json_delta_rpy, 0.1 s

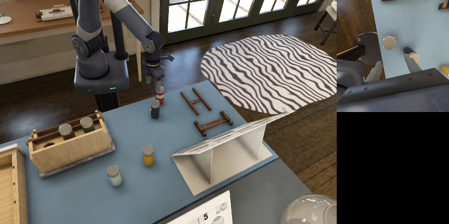R 308 286 148, 1 0 -100, 90 44 0, 64. Base. Camera 1051 166 820, -63 18 -75, 21 98 5

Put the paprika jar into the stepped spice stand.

{"arm": {"position": {"x": -1.6, "y": 2.5, "z": -0.7}, "rotation": {"roll": 0.0, "pitch": 0.0, "yaw": 0.3}}}
